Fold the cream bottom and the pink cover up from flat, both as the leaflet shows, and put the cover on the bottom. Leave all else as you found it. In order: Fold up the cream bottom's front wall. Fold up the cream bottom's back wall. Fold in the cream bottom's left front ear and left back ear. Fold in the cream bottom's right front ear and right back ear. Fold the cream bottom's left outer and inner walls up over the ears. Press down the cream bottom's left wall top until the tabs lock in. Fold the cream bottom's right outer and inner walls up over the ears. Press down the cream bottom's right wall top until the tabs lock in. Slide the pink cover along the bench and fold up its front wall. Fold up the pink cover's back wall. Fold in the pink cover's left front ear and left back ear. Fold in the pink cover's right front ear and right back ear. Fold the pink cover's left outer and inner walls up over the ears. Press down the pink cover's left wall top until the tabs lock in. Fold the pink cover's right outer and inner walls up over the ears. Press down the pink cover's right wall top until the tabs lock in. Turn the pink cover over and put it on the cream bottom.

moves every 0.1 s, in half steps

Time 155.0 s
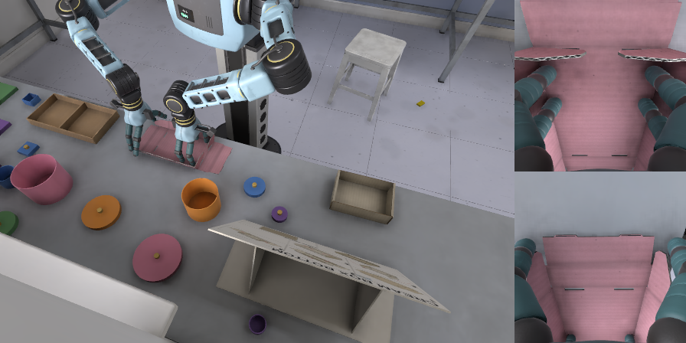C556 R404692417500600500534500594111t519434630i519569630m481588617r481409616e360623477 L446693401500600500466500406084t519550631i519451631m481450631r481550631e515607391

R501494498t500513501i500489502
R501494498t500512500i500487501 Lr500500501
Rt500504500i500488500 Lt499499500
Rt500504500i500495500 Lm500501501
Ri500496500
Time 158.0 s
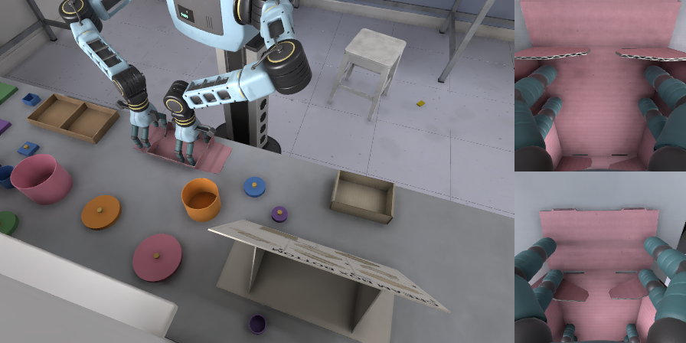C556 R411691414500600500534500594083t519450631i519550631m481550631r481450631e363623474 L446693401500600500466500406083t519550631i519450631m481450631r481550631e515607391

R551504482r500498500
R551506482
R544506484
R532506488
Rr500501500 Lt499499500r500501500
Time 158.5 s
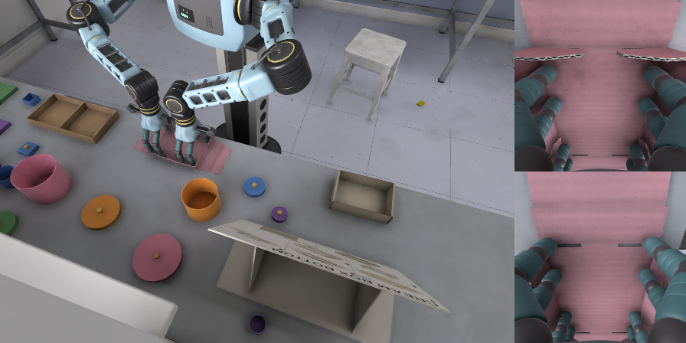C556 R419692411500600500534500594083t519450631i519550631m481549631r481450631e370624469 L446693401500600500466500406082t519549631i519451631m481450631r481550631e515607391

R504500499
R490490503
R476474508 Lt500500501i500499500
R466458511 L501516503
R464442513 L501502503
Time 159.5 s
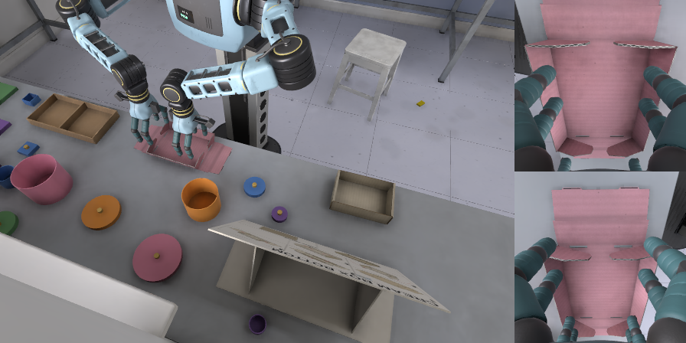C556 R414681413500600500534500594083t519450631i519550631m481550631r481451631e365619472 L446683402500600500466500406083t518549632i519450631m481451632r481550631e518604392

hold
hold
hold
hold
hold
R523500495t500495500i500505500m500505500r500495500 L508494501497512508500t500497499i500505500m500504500r500495500
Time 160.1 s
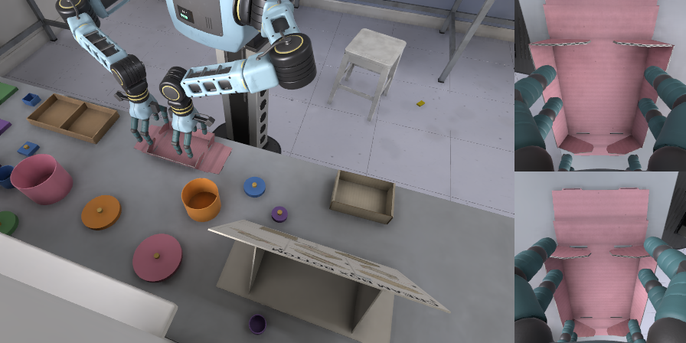C556 R413681413500600500534500594083t519450631i519550631m481550631r481451631e365619472 L446682401500600500466500406084t518550632i519450631m481451631r481550631e518603392

R547502487t500483500i500517500m500517500r500483500 L518488496492526516500t500490499i500512500m500511500r500487500
R564512480t500472492i500528492m500528492r500472492 L531478492486544527500t500489500i500512500m500511500r500487500
R569524478t500465484i500536484m500536484r500464484 L540472489483558536500t500488500i500512500m500511500r500488500
R552534485t500472483i500530482m500530482r500470482 L546468489481566540500t500488500i500512500m500512500r500488500
R531540492 L546468489479570541500t500488500i500512500m500512500r500488500
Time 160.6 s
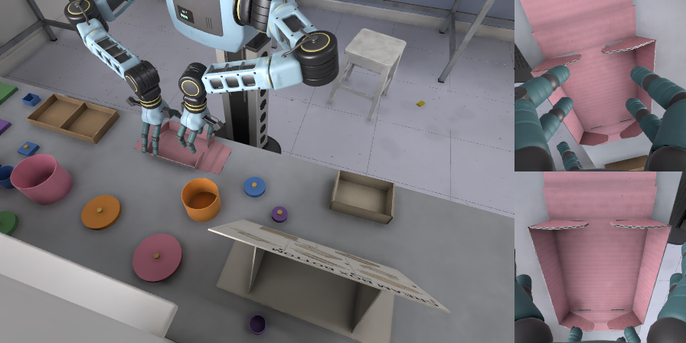C556 R424684410500600500534500594111t519412618i519586620m481586620r481415620e373621466 L452679399482598495443486419053t519534631i519465631m481465631r481534631e535605397

R511542500r500491493 L546466489478570543500t500499500i500502500m500502500r500498500
R501542503 L546466489478570543500t500495499i500508499m500508499r500492499
R499538502 L547466487478570543500t500496500i500505500m500505500r500496500
R499532502 L548468485478570543500t500495500i500507499m500508499r500493499e596544613
R499522502 L548468483478570545500i500502500m500502500r500499500
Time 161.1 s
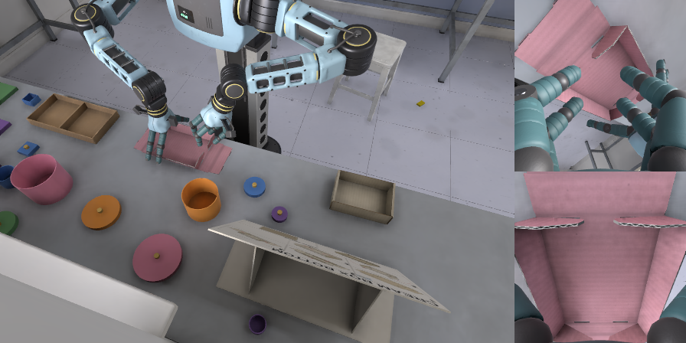C556 R425692409500600500534500594111t519406613i519594613m481594613r481406613e375624466 L460672397453588498421457456035t519526631i519475631m481475631r481525631e559612416

L547470483478570545500t500495499i500508498m500508498r500493498
L544480484478570545500t500499500i500499500m500499500r500501500
L541498485479566541500r500502501
L529526489485548531500t500502501
L517546493
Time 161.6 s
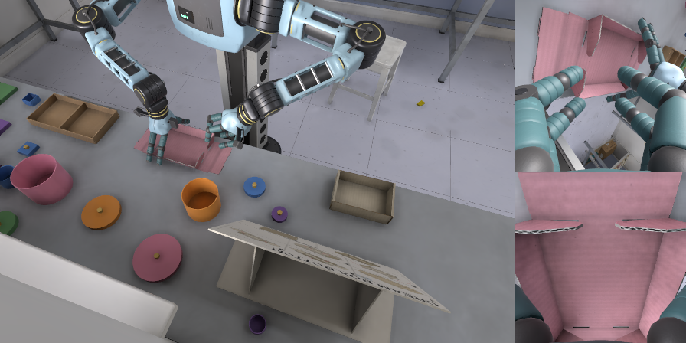C556 R425693409500600500534500594111t519406613i519594613m481594613r481406613e375625466 L468669394432573513427432497032t519524631i519476631m481476631r481524631e568618429

L507544498495514509500t500501500
hold
L501512503
L501504504
hold
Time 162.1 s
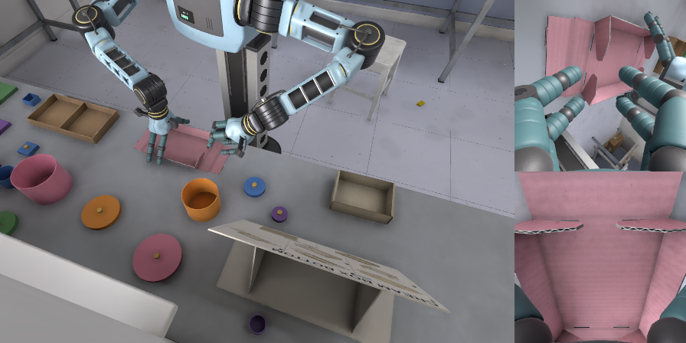C556 R425693409500600500534500594111t519406613i519594613m481594613r481406613e375625466 L469675393430570516429429502034t519525631i519475631m481475631r481525631e567617429

hold
R501496503t500507505i500493505m500494505r500507505
R501492503t500513509i500487509m500487509r500513509 L501500503499502502500
R501488503t500512507i500487509m500487508r500513509 L504502501499506504500
R499486504t500511507i500488508m500489507r500513508 L504502499496508505500
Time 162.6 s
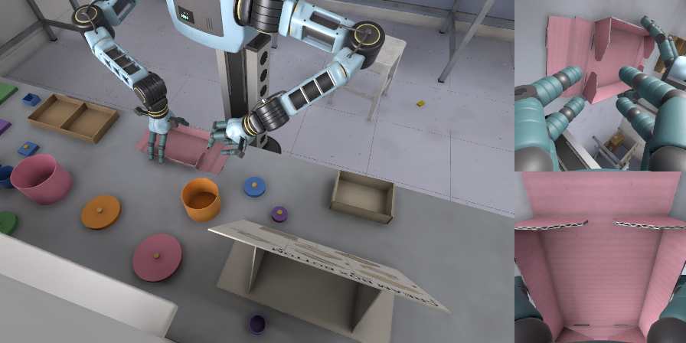C556 R425692409500600500534500594111t519418621i519583621m481583621r481417621e375625466 L469675393430570516430429504034t519525631i519475631m481475631r481525631e567617429

R499488504t500495497i500503498m500504497r500511507 L504504499496510505500
R499488502t500499500i500501499m500500499r500498499 L506504500496510505500e498490493
R499490502t500504501i500496502m500494503r500501500 L506504500498510506500
R499490502t500511505i500488507m500486508r500507503 L506502500498510506500
Rt500510505i500486507m500485508r500512505 L506502500497510508500
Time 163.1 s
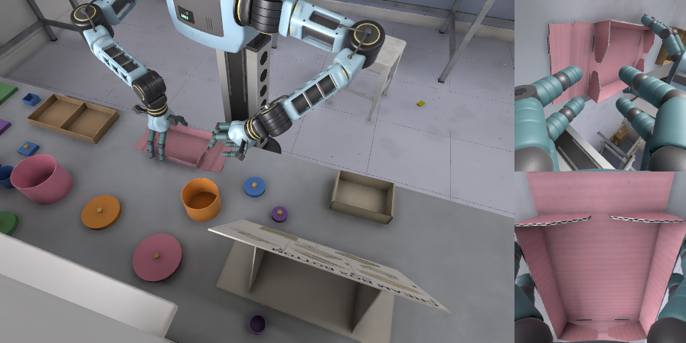C556 R425690409500600500534500594111t519424624i519577625m481577624r481424625e375624466 L470676393429567520433426510034t519525631i519475631m481475631r481525631e567616428

R499494504t500510505i500483507m500483508r500516507 L506502500495510507500
Rt500510505i500485505m500485506r500514505 L506504500496510505500
Rt500509504i500488504m500487505r500512504 L504504499496510505500
R495498502498500493500t500514506i500483506m500482506r500518506 L504504499498510506500
R492494504495500485500t500510505i500489505m500487505r500512505 L504504499498510506500
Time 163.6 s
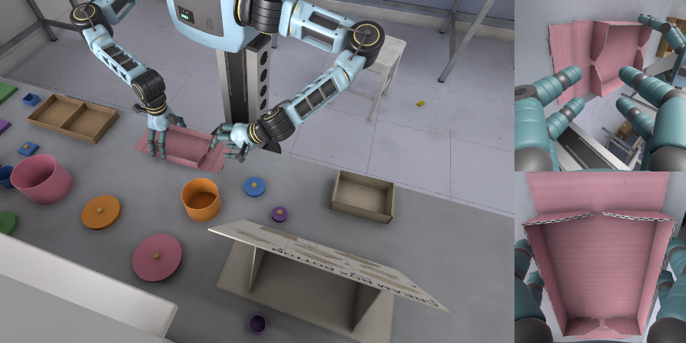C556 R425689409501600499534500594111t519432629i519567629m481568629r481433629e374624466 L472677392427565523437424516034t519525631i519475631m481475631r481525631e567616427

R490492505492500476500t500507504i500493504m500491504r500508504 L506504500498510506500
R487490506490500469500t500505502i500495502m500494503r500505502 L506502500496510505500
R487490508491500467500t500508503i500488504m500487505r500511504 L504502499496508505500
R489492507489500471500t500512504i500482505m500481506r500516505 L504502499496506505500e498492493
R492494506493500478500r500517505
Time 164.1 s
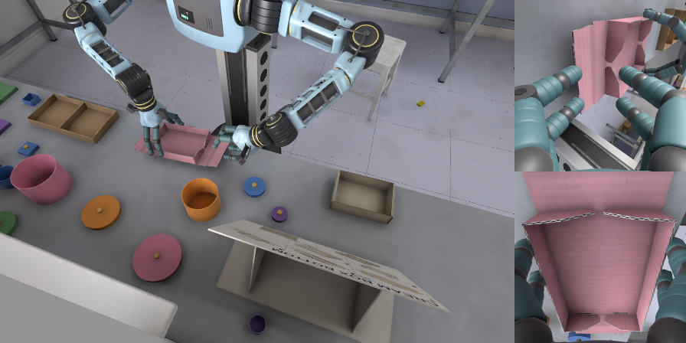C556 R423687410519598493534500594111t518431630i519568630m481568630r481433630e366626472 L473678392426563526441422521034t519525631i519475631m481475631r481525631e566616426

hold
Ri500483505
hold
hold
L488516511504498508500
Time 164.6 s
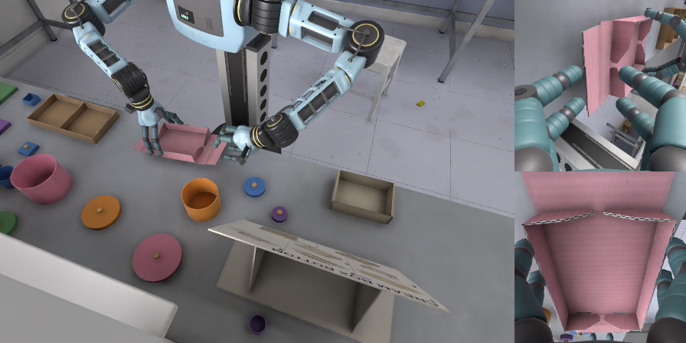C556 R423687410522597492534500594111t518432630i519567630m481568630r481433630e364627474 L473678392426562526442422521034t519525631i519475631m481475631r481525631e566615426

R499500502501500498500 L477532517505496515500
L462536523505496515500
L454526522
L455512520
L460502518
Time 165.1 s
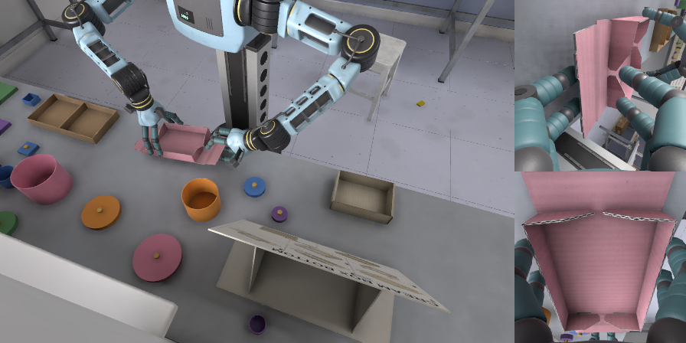C556 R423687410522597492534500594111t518432630i519567630m481568630r481433630e364627474 L466683395422556527447417518034t519525631i519475631m481475631r481525631e563615421

R501500503500500500500 L472492513499500497500
R501502503501500503500 L482488508499500496500
R504502501504500508500 L489486507497500490500
R504504501505500510500 L490486505495500483500
R506506500505500515500 L487488506491500478500
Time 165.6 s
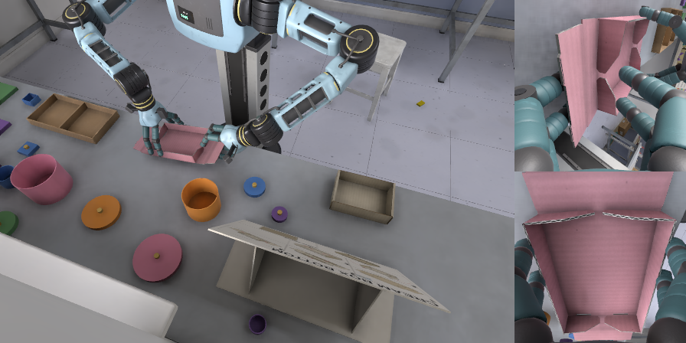C556 R423687410519598493534500594111t519432630i519567630m481568630r481433630e365626473 L463682397424560526443420519035t519525631i519474631m481474631r481525631e562615420

R506506500505500517500 L483490507490500473500
R509508499507500517500 L480494508489500473500
R509510499508500520500 L476496508489500471500i500502500m500502500
R509510499508500520500 L473498511489500471500i500503500m500503500
R506510500508500520500 L471498511489500471500
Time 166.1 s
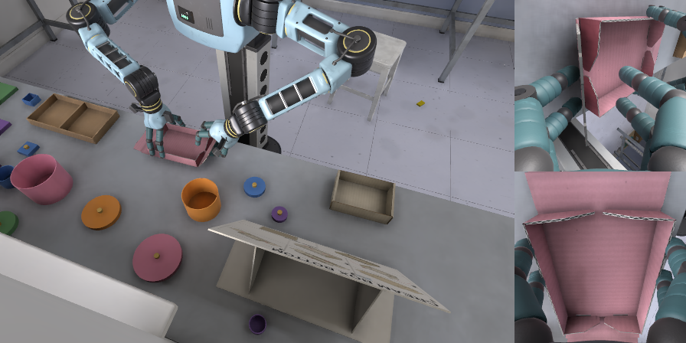C556 R424688409507600498534500594111t519432630i519567630m481568630r481433630e370624469 L459681398438575522429434524035t519525631i519474631m481473631r481525631e559614416

R506508500505500515500 L468496512492500476500i500503500m500504500
R504508501504498512500t500511503i500482505r500517505 L466494513493500483500i500503500
L466492513495500490500
R501504503 L468492512m500503499
L478494509
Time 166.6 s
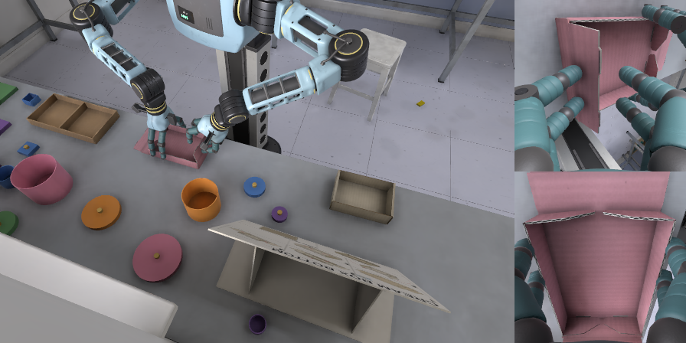C556 R425689409500600500534500594111t519432629i519567630m481568630r481432630e374624466 L453680400446582519422443527035t519525631i519474632m481474632r481525631e553612409

L487496506
L508496501
L531496492i500504499
L555496483i500505499m500505499
L571496479i500503499
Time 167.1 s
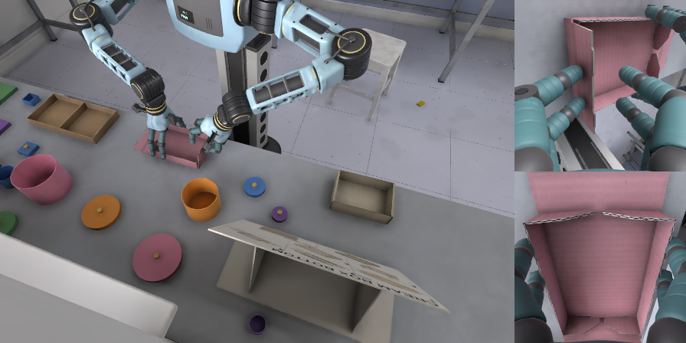C556 R425689409501600500534500594111t519432629i519567630m481568630r481432630e374624466 L456680399446582518422443527033t519525631i519476631m481476631r481525631e555612411

L559498483i500499500m500502500
Lm500499500
Lm500498500
hold
hold
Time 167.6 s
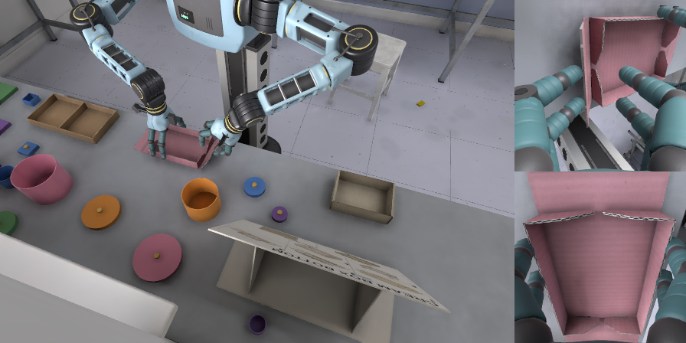C556 R425689409501600500534500594111t519432629i519567630m481568630r481432630e374624466 L463680396446582518423443527034t519525631i519475631m481475631r481525631e560613417

hold
hold
L519496494t500495500i500505500m500504500r500495500
L539496486500498500500
L563494478t500495500i500505500m500504500r500495500
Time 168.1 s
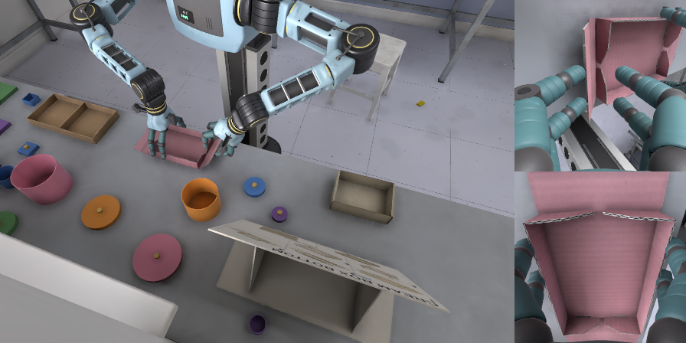C556 R425689409501600500534500594111t519432629i519567630m481568630r481432630e374624466 L466679395446582518422443526026t519521631i519479631m481478631r481521631e561614418

L575498476t500496500i500504500m500504500r500496500
L568520477t500497499i500505499m500505499r500494499
L552542485t500490497i500515495m500515496r500484495
L532558492t500497499i500504499m500503499r500495499
L516558497t500502501i500497501m500498501r500504501
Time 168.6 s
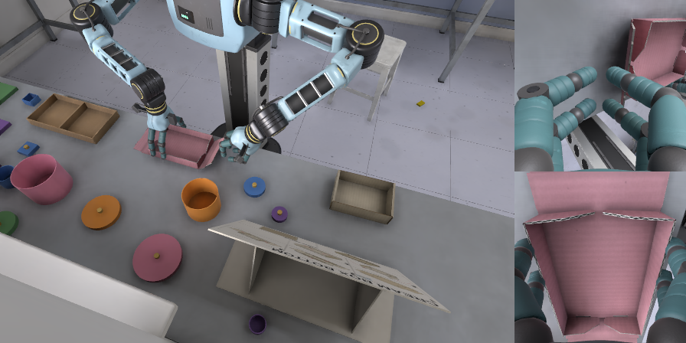C556 R425689409501600500534500594111t519432629i519567630m481568630r481432630e374624466 L477685391445582518423442526009t519514629i519488629m481487629r481511629e565614424

L504542499r500508502
L494522504
L480500508m500498501
L466486513
L454476516
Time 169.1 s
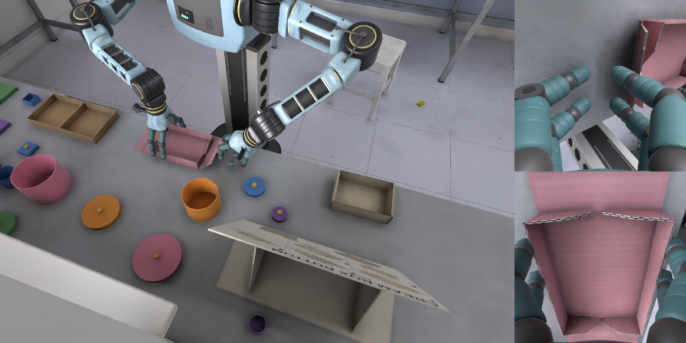C556 R425689409501600500534500594111t519432629i519567630m481568630r481432630e374624466 L475688392446582518422443526019t519518631i519483631m481482631r481518631e564614422

Rt500510504i500481506r500518506 L448474520
L446478519
L446484521
L449492518
L455498518
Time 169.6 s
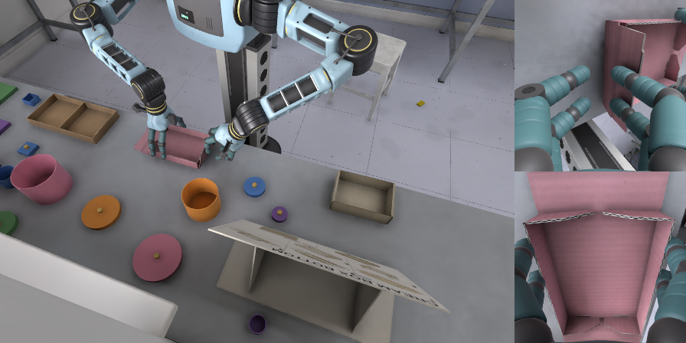C556 R425689409500600500534500594111t519432629i519567630m481568630r481432630e374624466 L465685395446582518422443526019t519518631i519483631m481482631r481518631e560614417

L463502514r500500501
L470502513
L475506510
L478510509499500497500
L478514509496502488500r500503501
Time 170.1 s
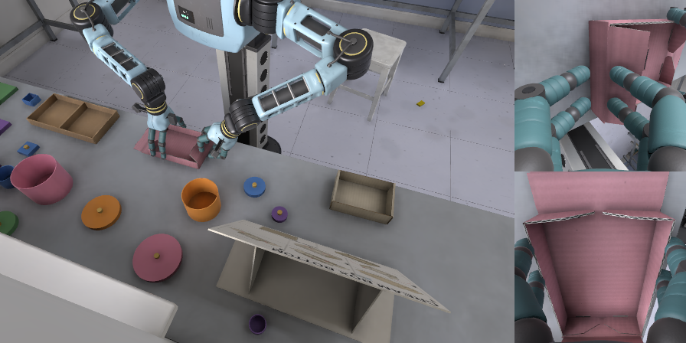C556 R425689409500600500534500594111t519432629i519567630m481568630r481432630e374624466 L459686397446582518422443526018t519517631i519483631m481482631r481515631e557614413

L478514509492502474500t500502501r500504501
L477512511485500452500
L477510511479500433500r500505501
Re505502498 L478510507474500425500e371470414
L482510502471500426500
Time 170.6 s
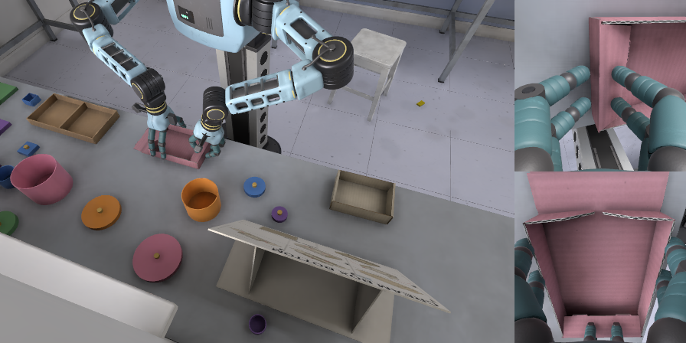C556 R425689409500600500534500594111t519432629i519567630m481568630r481432630e374624466 L456688399473595512410470531020t519518631i519482631m481482631r481519631e543612402

L489508500477498445500r500499500
hold
Lt500499500r500498500
hold
Rt499509503
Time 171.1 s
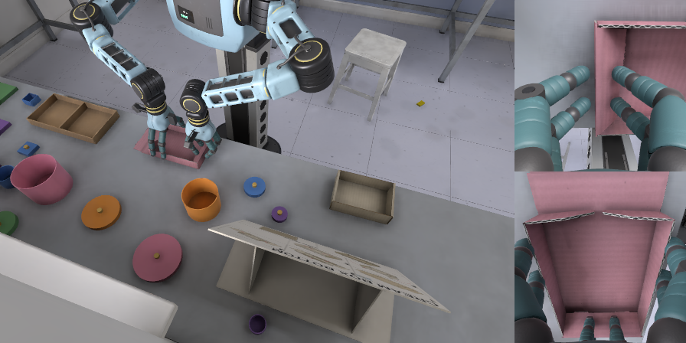C556 R425689409500600500534500594111t519432629i519567630m481568630r481432630e374623466 L455689399496600501405495532020t518518631i519482631m481482631r481519631e530608395

Lr500498499
Lt500499499
L503502499501500498500i500504500m500505500
L501502496508500494500t500499500r500499500
L503502492514500490500t500501500i500504500m500505500r500500501
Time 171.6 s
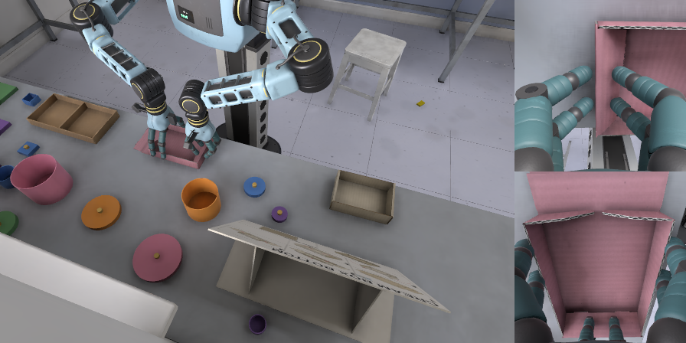C556 R425689409500600500534500594111t518431629i519567630m481568630r481432630e374623466 L455689399497600502405496532017t518518631i519485631m481485631r481519631e529608395

L501502490519500488500i500504500m500505500
L501502490521500488500i500504500m500505500
L501504492519500490500i500504500m500505500r500499499
L500504494516500491500t501500500i500504500m500505500
L499504496513500494500i500504500m500501500
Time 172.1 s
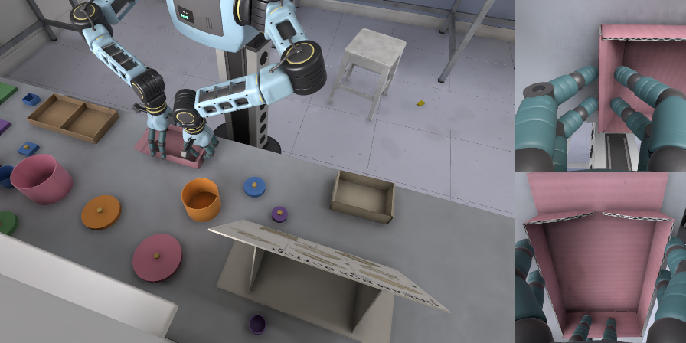C556 R425689409500600500534500594111t518431629i519567630m481568630r481432630e374623466 L456690397504599514405499532014t518520631i519490631m481491632r481519631e525609393

L501504496510500495500i500504500
Li500501500m500503499r500499500
Lt500489496i500515492m500518491r500484494
L500502500t500479491i500528482m500531480r500469484
Lt500473486i500535472m500537471r500462476
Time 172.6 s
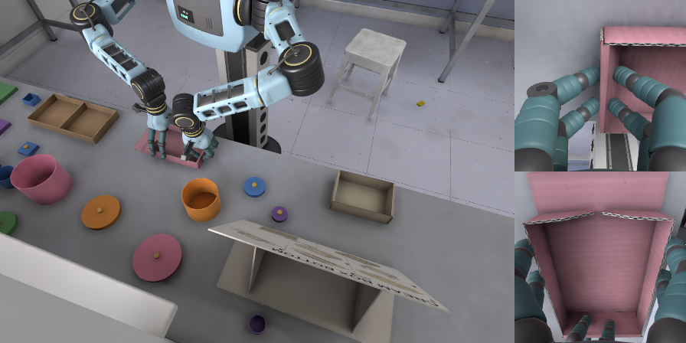C556 R425689409500600500534500594111t518431629i519567630m481568630r481432630e374623466 L456690397506598518405500532007t519517629i519494630m481494630r481514630e524609393

Li500534474r500464477
Lt500477489i500534473r500466478
Lt500483492m500535472
Lm500535471
Rt500506503i500488504m500488504r500513504
R499502502t500501501i500497501m500497501r500503501
Rt500499499i500502500m500502499r500498499
R499500502t500497498i500504499m500504498r500497498
